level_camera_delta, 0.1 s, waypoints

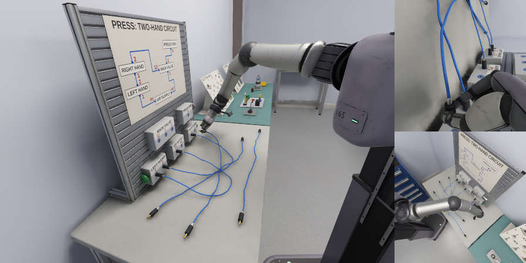R 1 418 862, -52 83 19, -33 0 -94, 3, tips 15 28 105, 13 49 106, 6 38 53, -9 36 46. Base. Camera 479, -4 44 90, 100 8 0

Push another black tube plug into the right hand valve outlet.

R495500501500492499497t501513496i502487495m500499501r500499501 B500500500
